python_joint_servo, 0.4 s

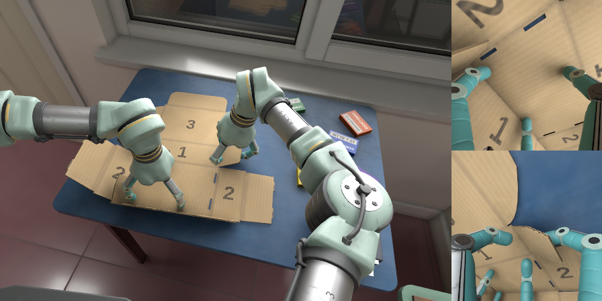R joints 82 30 -84 66 -117 97 -22, 615 -187 20, 1 22 -98, -89 -45 -11, 46, tips 0 -31 133, 27 16 133, -26 15 132. L joints 90 6 -101 83 -117 95 45, 497 -37 16, -1 0 -100, 100 -6 -1, 119, tips 0 68 147, 58 -34 146, -58 -34 147. Torso joints 203. Base. Camera 194 -214 620, 58 4 -81, 10 -99 2
right.servo_j([1.424, 0.527, -1.467, 1.151, -2.040, 1.694, -0.387])
right.gripper.move(0.046)
right.move_thumb(0.000, -0.031, 0.133)
right.move_index(0.027, 0.016, 0.133)
right.move_middle(-0.026, 0.015, 0.132)
left.servo_j([1.574, 0.101, -1.757, 1.452, -2.041, 1.658, 0.793])
left.gripper.move(0.119)
left.move_thumb(0.000, 0.068, 0.147)
left.move_index(0.058, -0.034, 0.146)
left.move_middle(-0.058, -0.034, 0.147)
torso.move(0.203)
base.move(0.000, 0.000, 0.000)

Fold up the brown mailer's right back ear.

right.servo_j([1.401, 0.457, -1.378, 1.189, -2.061, 1.636, -0.071])
right.move_thumb(0.000, -0.031, 0.134)
right.move_index(0.026, 0.015, 0.132)
right.move_middle(-0.026, 0.016, 0.132)
left.servo_j([1.547, 0.098, -1.773, 1.451, -2.064, 1.636, 0.814])
left.gripper.move(0.104)
left.move_thumb(0.000, 0.064, 0.147)
left.move_index(0.055, -0.030, 0.148)
left.move_middle(-0.062, -0.029, 0.147)
